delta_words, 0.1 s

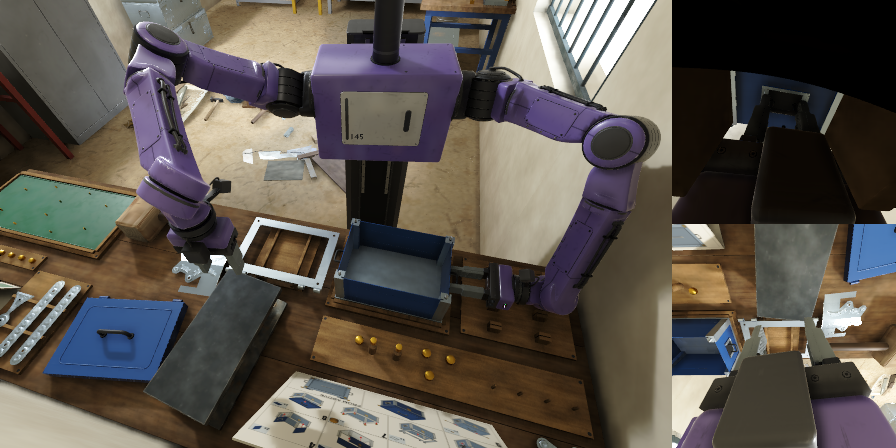R -244 521 320, 0 100 0, -100 0 9, 56. L 258 697 372, -96 11 26, -26 0 -96, 38. Base. Camera 765, -3 78 62, 100 4 0

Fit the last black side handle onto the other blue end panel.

R right 2 down 2 away 4 ccw 1 L right 0 tipaway 0 close 10 B500500500
